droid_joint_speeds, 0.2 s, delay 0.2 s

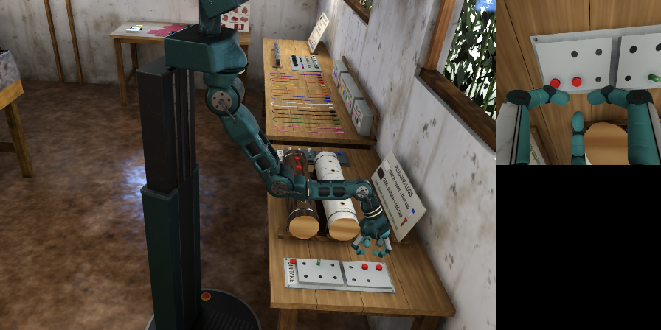R joints -13 28 70 -20 -64 -149, 591 80 85, -1 0 -100, -96 27 1, 31, tips 0 -24 136, 21 12 136, -21 12 137. Torso joints 764. Base. Camera 533 -1090 1063, -27 81 -51, 94 35 5

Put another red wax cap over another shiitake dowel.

[0.00, 0.09, -0.53, -0.17, 0.41, 0.25, 0.79, 0.000, 0.000, 0.000, 0.000, 0.000, 0.000, 0.000, 0.000, 0.000, 0.000, 0.000, 0.000, 0.00]
